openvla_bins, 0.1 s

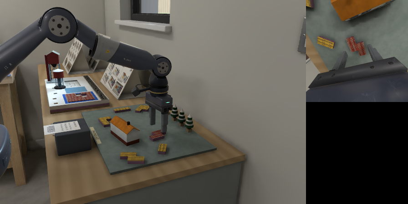R 19 86 955, -1 95 33, -54 -28 79, 65. Base. Camera 452, 1 -94 -33

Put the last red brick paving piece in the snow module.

128 131 129 128 128 128 151 128 128 128
